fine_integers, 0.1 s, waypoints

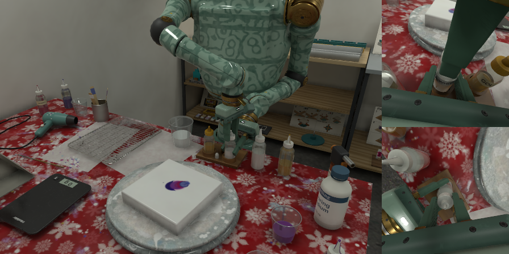R 389 110 112, -1 1 -100, 95 -32 -1, 29. L 391 109 56, 85 -15 -50, -18 -98 0, 36. Base. Camera 1235 415 623, -78 -42 -47, -47 88 -2
38895,10996,11245,-25383,-18298,87,2924,39086,10911,5644,26385,-2397,15201,3584,0,0,0

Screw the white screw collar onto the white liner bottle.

39076,10931,11116,-30313,-8031,-156,22,39019,10845,5682,26371,-2577,15022,0,30,-30,1
